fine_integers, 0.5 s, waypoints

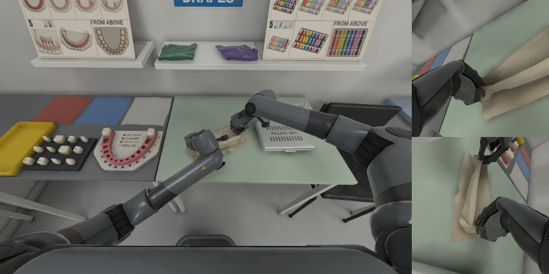R 620 -175 836, 16 -27 -95, 8 96 -25, 0, tips 17 44 121, 24 57 124, 6 55 123, -14 43 57. L 514 41 829, 0 -1 -100, -86 -51 1, 0, tips 17 -42 121, 24 -58 124, 6 -57 123, -14 -43 57. Base. Head 0 52. Camera 125 0 1420, 61 0 -79, 0 -100 0
61961,-17488,83626,889,29413,-3922,0,1688,4350,12082,2437,5651,12377,560,5472,12275,-1358,4307,5651,51358,4060,82884,27172,-15542,60,0,1740,-4173,12133,2447,-5769,12417,560,-5657,12340,-1357,-4300,5653,0,0,0,10,9088

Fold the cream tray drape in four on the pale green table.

61562,-17946,83352,1260,29286,-3925,0,1827,5311,11689,2341,4987,12163,560,5028,12063,-1349,4316,5653,51093,3905,82592,27209,-15567,208,0,1865,-5217,11691,2354,-5030,12162,560,-5161,12085,-1333,-4220,5729,-12,0,0,12,9088
